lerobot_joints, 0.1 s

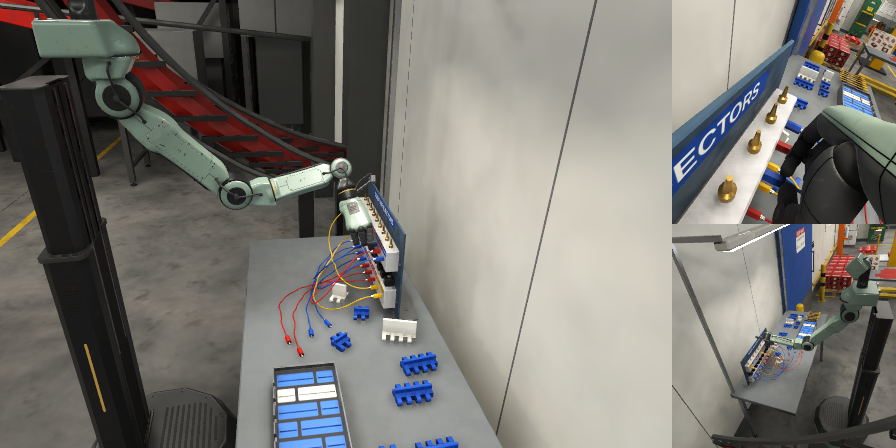R joints -4 37 66 -37 -93 98, 768 -83 197, 27 1 -96, -8 -100 -4, 0, tips 17 43 128, 24 70 133, 8 54 76, -14 52 68. Torso joints 826. Base. Camera 386 -1327 885, 19 88 -43, 98 -21 1
{"j1.pos": -3.5, "j2.pos": 37.2, "j3.pos": 65.6, "j4.pos": -36.8, "j5.pos": -92.6, "j6.pos": 98.4, "grip.pos": 0, "thumb_x.pos": 17.5, "thumb_y.pos": 42.5, "thumb_z.pos": 128.2, "index_x.pos": 24.0, "index_y.pos": 70.0, "index_z.pos": 132.8, "middle_x.pos": 8.1, "middle_y.pos": 53.6, "middle_z.pos": 75.7, "ring_x.pos": -14.0, "ring_y.pos": 51.5, "ring_z.pos": 67.9, "t1.pos": 825.7, "forward.pos": 0.0, "left.pos": 0.0, "turn_left.pos": 0.0}

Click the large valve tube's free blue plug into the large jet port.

{"j1.pos": -3.6, "j2.pos": 34.2, "j3.pos": 74.0, "j4.pos": -37.6, "j5.pos": -97.7, "j6.pos": 96.9, "grip.pos": 7, "thumb_x.pos": 18.5, "thumb_y.pos": 35.5, "thumb_z.pos": 128.2, "index_x.pos": 23.1, "index_y.pos": 78.0, "index_z.pos": 131.8, "middle_x.pos": 8.2, "middle_y.pos": 52.6, "middle_z.pos": 78.7, "ring_x.pos": -14.0, "ring_y.pos": 50.5, "ring_z.pos": 70.9, "t1.pos": 825.7, "forward.pos": -0.3, "left.pos": 0.0, "turn_left.pos": 0.0}
